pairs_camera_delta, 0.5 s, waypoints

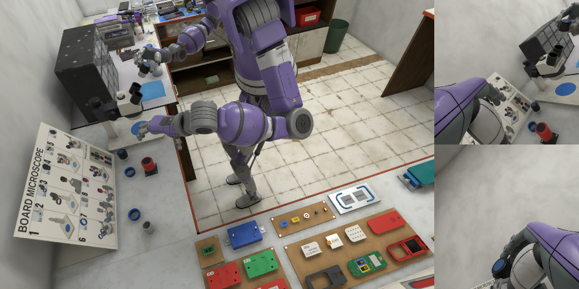R -285 -310 980, -12 83 -54, -81 -40 -42, 31, tips 16 22 124, 23 68 126, 7 67 125, -10 43 56. L -173 -16 775, -25 53 81, 92 40 2, 96, tips 15 12 123, 21 -106 124, 4 -106 125, -13 -107 122. Base. Camera 1584, -8 -64 -77

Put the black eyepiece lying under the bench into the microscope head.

R: position x=-20 y=+23 z=+21 rotation rx=-2.8 ry=+2.4 rz=+1.5 grip=-15 thumb thumb_x=+1 thumb_y=+23 thumb_z=-6 index index_x=-1 index_y=-10 index_z=-2 middle middle_x=-1 middle_y=-12 middle_z=-5 ring ring_x=+0 ring_y=+0 ring_z=+0 | L: position x=+0 y=+0 z=+0 middle middle_x=+0 middle_y=+0 middle_z=+0 | base forward=+0 left=+0 turn_left=+0.0
